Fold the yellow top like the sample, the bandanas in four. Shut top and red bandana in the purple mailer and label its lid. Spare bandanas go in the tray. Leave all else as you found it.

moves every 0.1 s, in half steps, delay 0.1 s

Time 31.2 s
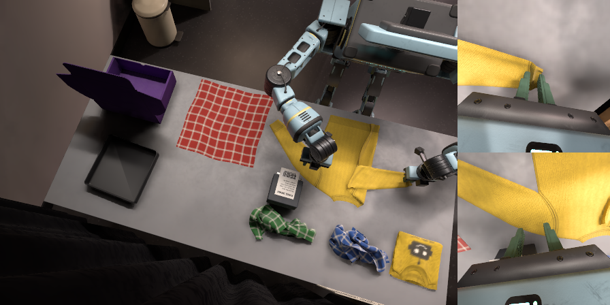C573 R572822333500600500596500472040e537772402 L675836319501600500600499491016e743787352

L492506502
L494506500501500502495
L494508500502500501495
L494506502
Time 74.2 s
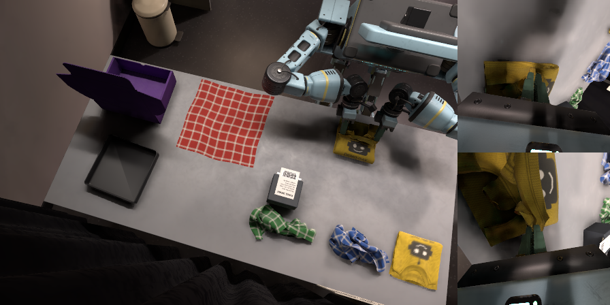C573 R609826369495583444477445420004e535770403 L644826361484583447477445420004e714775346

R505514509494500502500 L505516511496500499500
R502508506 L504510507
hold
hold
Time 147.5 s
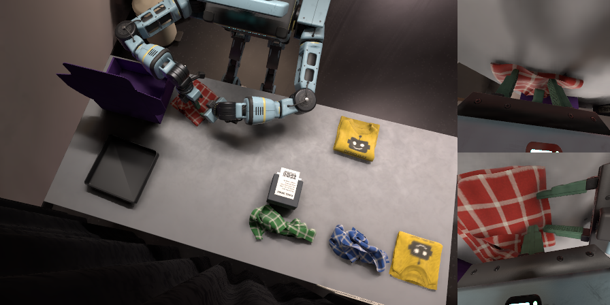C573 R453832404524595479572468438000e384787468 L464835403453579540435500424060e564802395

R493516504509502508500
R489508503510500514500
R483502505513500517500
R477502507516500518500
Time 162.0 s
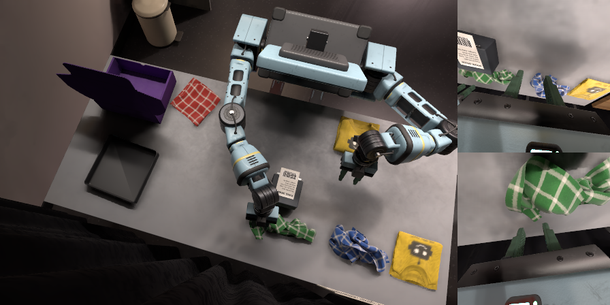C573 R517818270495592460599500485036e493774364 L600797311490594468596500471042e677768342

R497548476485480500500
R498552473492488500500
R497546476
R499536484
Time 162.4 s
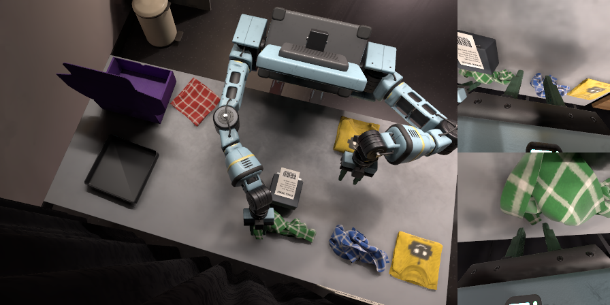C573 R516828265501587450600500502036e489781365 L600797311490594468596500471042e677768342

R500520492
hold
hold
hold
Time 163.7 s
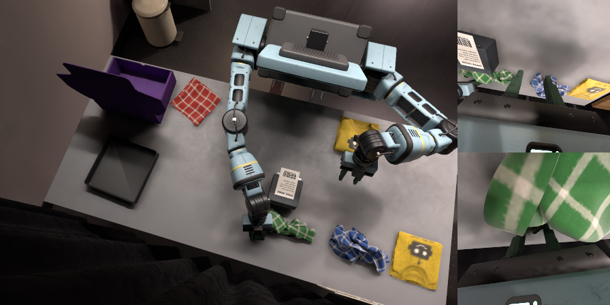C573 R516835261501586450600500502036e496785363 L600797311490594467596500471042e677768342

hold
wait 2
R500510500500500500496
hold
R496508501502500501496
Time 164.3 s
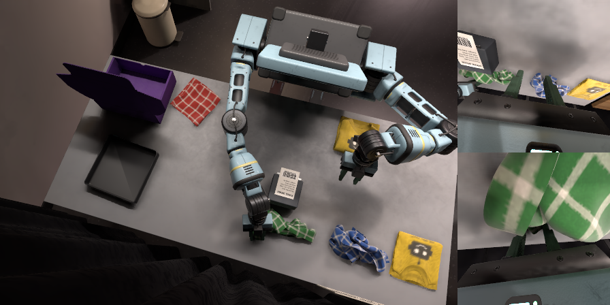C573 R516835261502586449600500502032e496785363 L600797311490594468596500471042e677768342

hold
R498510501501500502495
hold
R496508501502500499496
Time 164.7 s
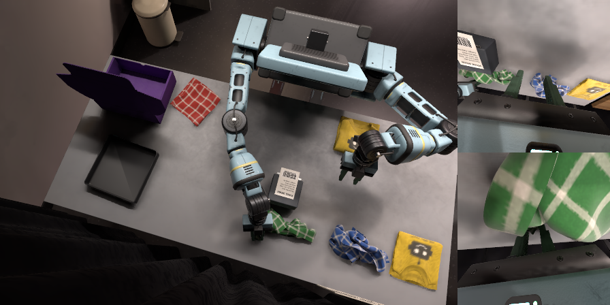C573 R516835261502586449600500503023e496785363 L600797311490594468596500471042e677768342

hold
R498510501
hold
R498508501501500502495
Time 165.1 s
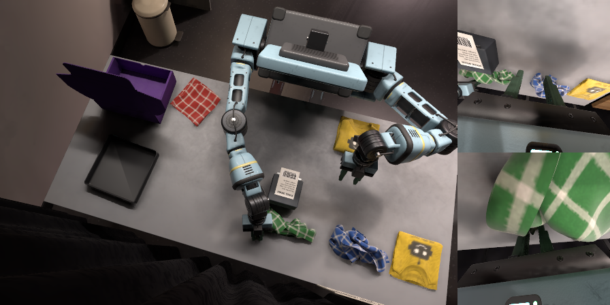C573 R516835261502586450600499503019e496785364 L600797311490594468596500471042e677768342

hold
hold
hold
R498510501502502501496
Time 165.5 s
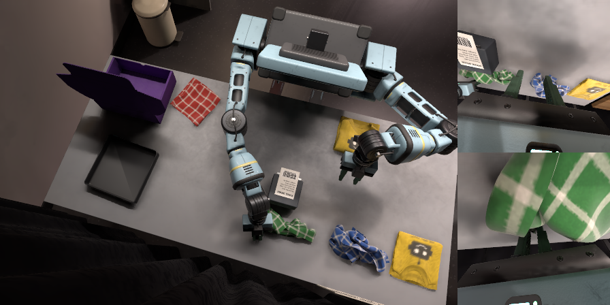C573 R516835261502586449600500503014e496785364 L600797311490594468596500471042e677768342

hold
hold
hold
R496508501500500500495
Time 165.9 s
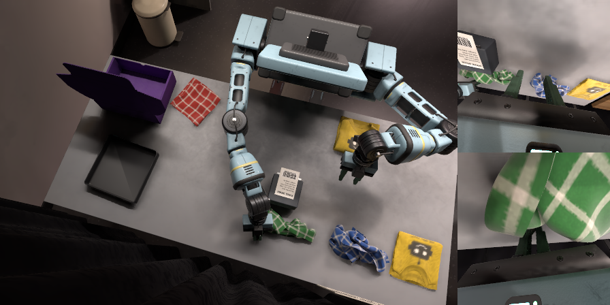C573 R516835261501586450600500502011e497785363 L600797311490594467596500471042e677768342

R498508501500500500495
R498510501
R498510501502500501500
hold
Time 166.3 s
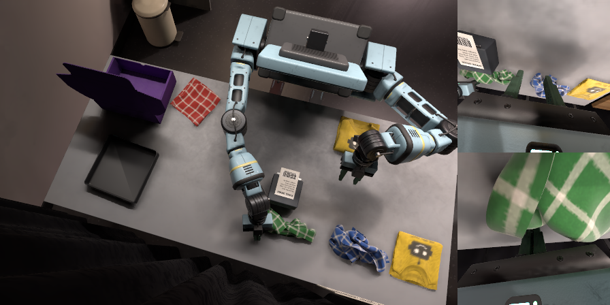C573 R516835261501586449600500502003e496785364 L600797311490594467596500471042e677768342

hold
hold
R498508501
hold
hold
R498510501
hold
hold
hold
hold
R498508501
hold
R498510501
hold
hold
hold
hold
hold
R498508501
hold
R498510501
hold
hold
hold
hold
hold
R498508501
hold
R498510501
hold
hold
hold
hold
hold
hold
R498508501
hold
R498510501
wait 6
R498508501
hold
R498510501
hold
hold
R497502503
R496492507
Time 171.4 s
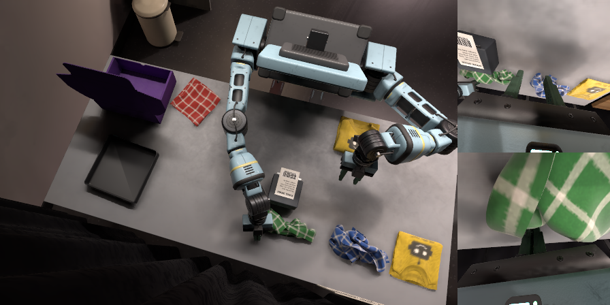C573 R516835261501586450600500502003e496785363 L600797311490594467596500471042e677768342

R497478509
R495462512
R494454516
R494450521
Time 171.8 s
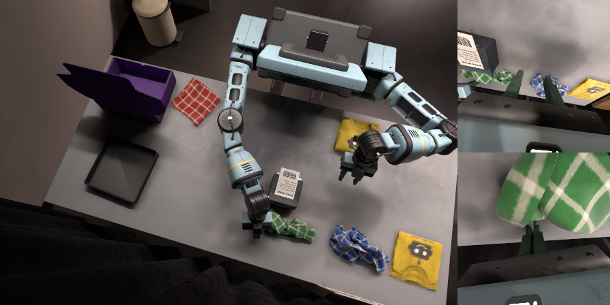C573 R515830263501587450600500502003e492782364 L600797311490594468596500471042e677768342

R490450524499504498500
R489448524498506499500
R489450524496506499500
R489450524496506499500
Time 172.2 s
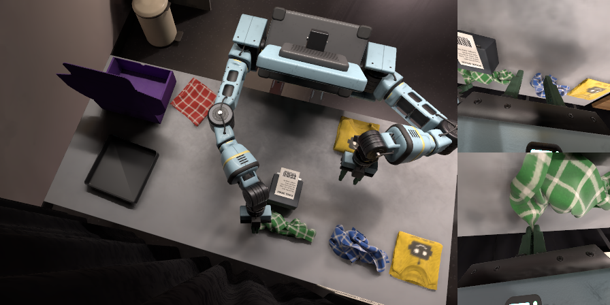C573 R513819268500586449600500500003e483776367 L600797311490594468596500471042e677768342

R485450527496508499500
R485452527496508499500
R483454528498506499500
R484456530498506499500
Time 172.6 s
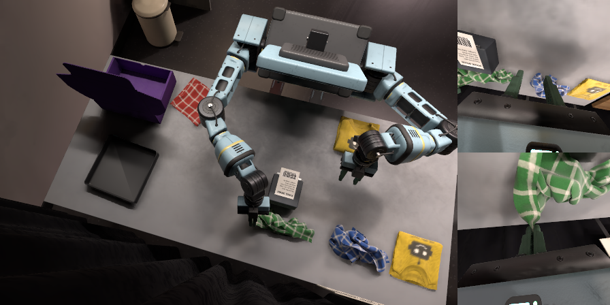C573 R510808273498584446600499494003e474771370 L600797311490594468596500471042e677768342

R485458527496506499500
R487466525
R489474518498504501500
R491484513
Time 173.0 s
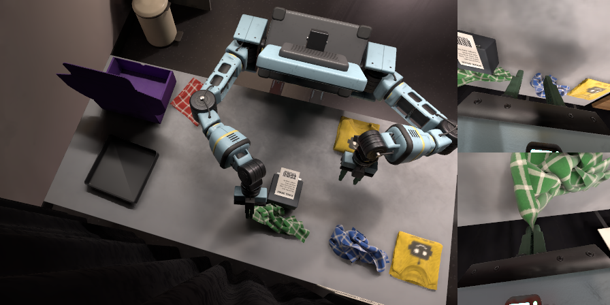C573 R507800279496582443600498491003e468766374 L600797311490594468596500471042e678768342

R495492506
hold
hold
hold
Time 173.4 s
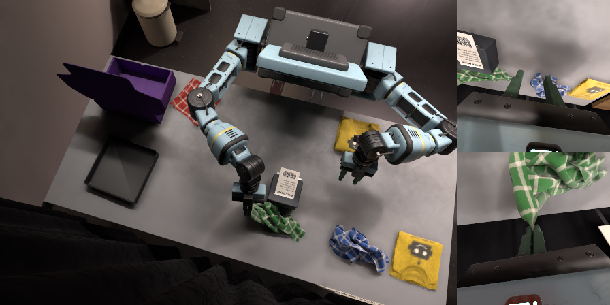C573 R506797281495582443599498489003e466765375 L600797311490594468596500471042e677768342

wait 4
R495490504498502501500
R485478507494502502500 L502500501
R476464509492502500500 L505498503498500501500
R471452513490504501500 L506498505498500501503
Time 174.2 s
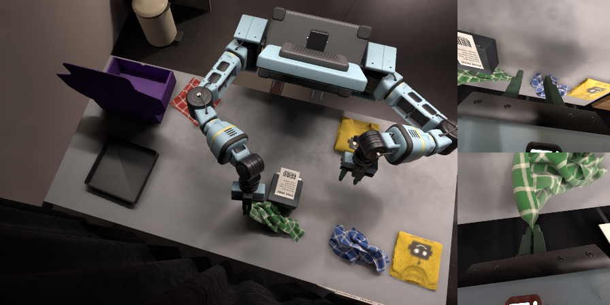C573 R504795282494581442599499488003e465764376 L600797311490594468596500471042e678768342

R465438517486506502500 L507496504498500501500
R462428518483506505500 L510496505496500501500
R462424520483506505500 L508496506
R467420521482506503500 L508498506498500501505
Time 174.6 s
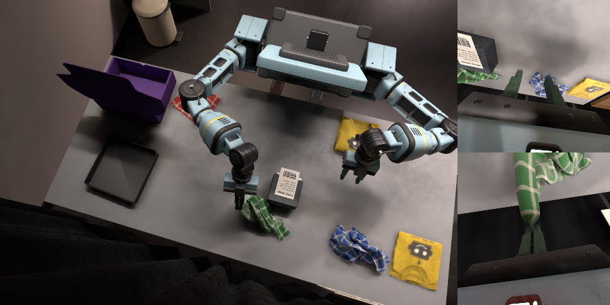C573 R497782285490575434599500485003e459760382 L602796312490593466596500471045e680768344

R472420517482508503500 L510498505498500501500
R476420518482506503500 L510496505496500501500
R483416520480504504500 L510496505
R485416521480502504500 L508498506498500501505
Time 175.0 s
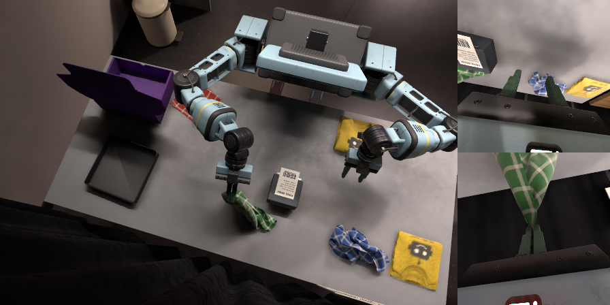C573 R491765289485565425598500480003e454754388 L604796313489592464596500471050e682768346

R490418522481500506500 L508498506496500501500
R493416525481500506500 L510496505
R498416528480500504500 L510496505498500501500
R498418528480500504500 L510496505498500501504
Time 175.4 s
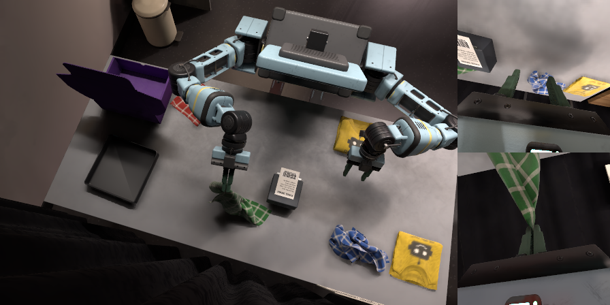C573 R488747294482552417598500480003e452749393 L606795314488592462596500471055e684768347

R502428527482500503500 L507498504496500501500
R503440522486500502500e498476520 L505498503
R503456516490500503500 L505498503
R503468511492500502500
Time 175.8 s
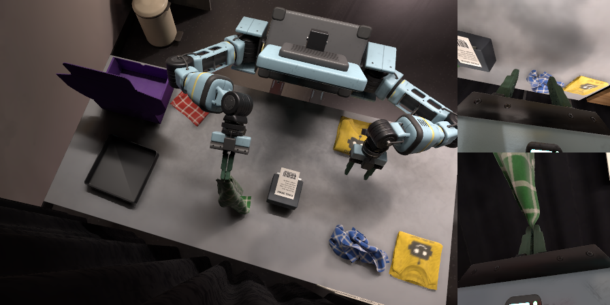C573 R489731300481541411598500480003e450744398 L607794315488591460596500471059e686769349

R502484506
hold
hold
hold
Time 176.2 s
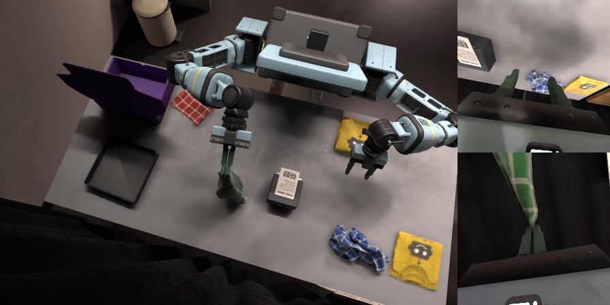C573 R489727302481537409598500480003e451742399 L608794315488591460596500471059e686769349

hold
B499500500
B492498500
B480494500
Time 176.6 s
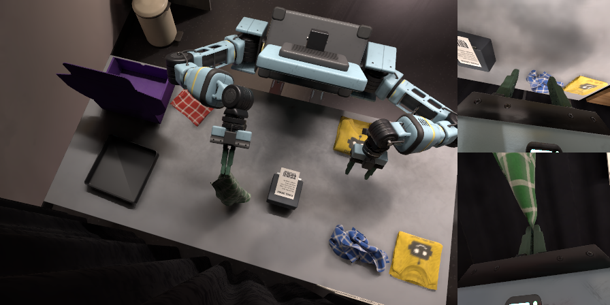C573 R489727302481538409598500480003e451742399 L608794315488591460596500471059e686769350

B466489500
B455486501
B447483501
B443482501
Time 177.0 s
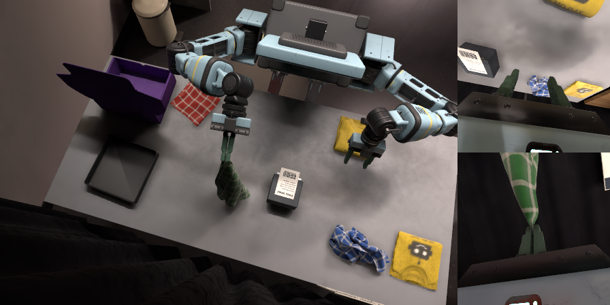C573 R489727315481538409598500480003e451742413 L608794329488591460596500471059e686769363

B444483500
B450485500
B459487500
B470491501
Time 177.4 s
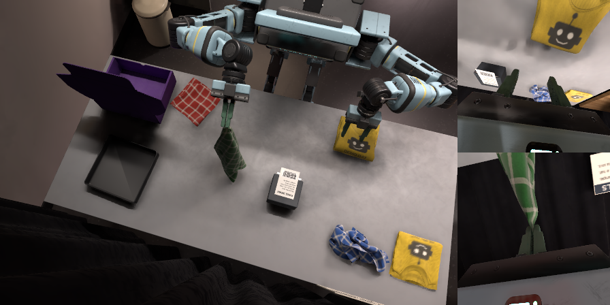C573 R489726341481537409598500480003e450742437 L608794355488591460596500471059e686769388

B484495501
L501504496500500500500
hold
hold
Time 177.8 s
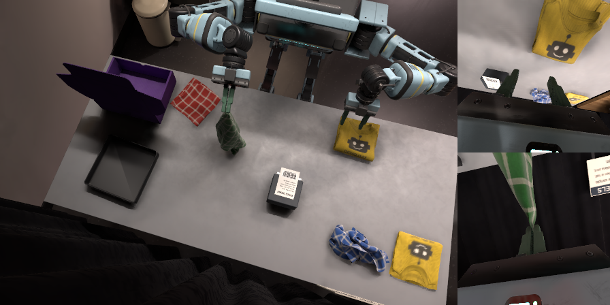C573 R489726350481537409598500480003e450742446 L608794364488591459596500472059e686769398

hold
hold
hold
hold
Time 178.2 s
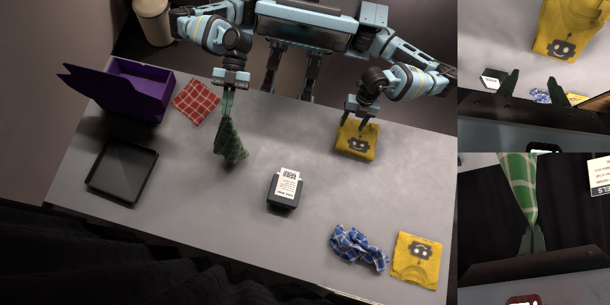C573 R489727348481537409598500480003e450742446 L608794363488591459596500472059e686769397

hold
hold
hold
hold
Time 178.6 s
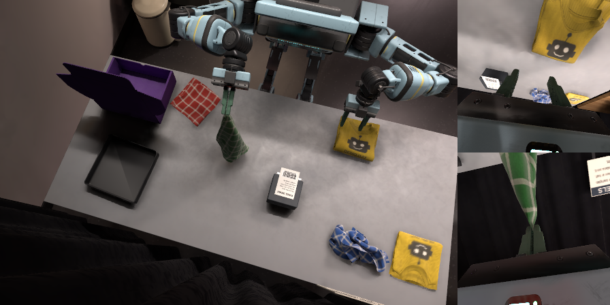C573 R489727348481538409598500480003e450742446 L608794363488591460596500472059e686769397

hold
hold
hold
hold
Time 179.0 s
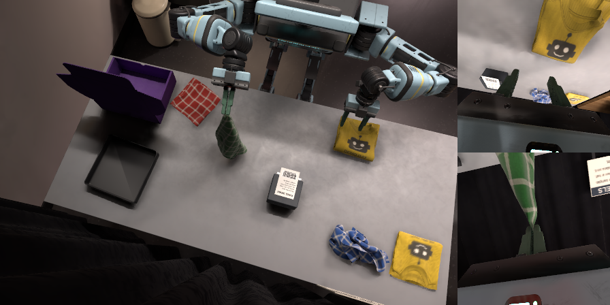C573 R489727348481538409598500480003e450742446 L608794363488591460596500472059e686769397

hold
hold
hold
hold
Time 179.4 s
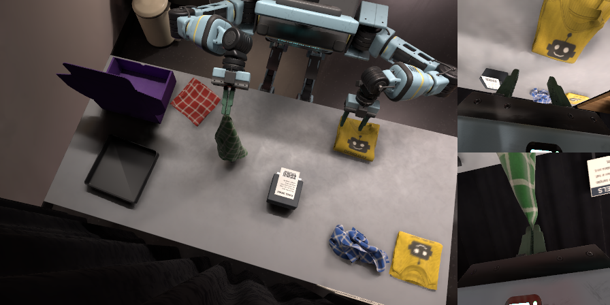C573 R489727348481538409598500480003e450742446 L608794363488591460596500472059e686769397

hold
hold
hold
hold
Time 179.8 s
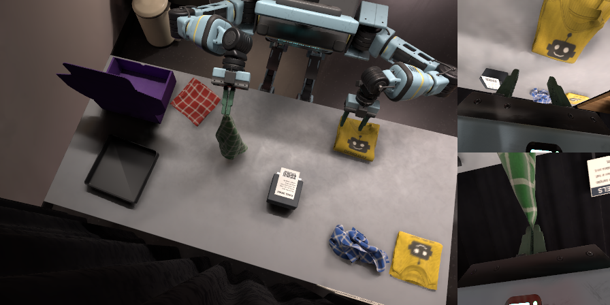C573 R489727348481538409598500480003e450742446 L608794363488591460596500472059e686769397

hold
hold
hold
hold
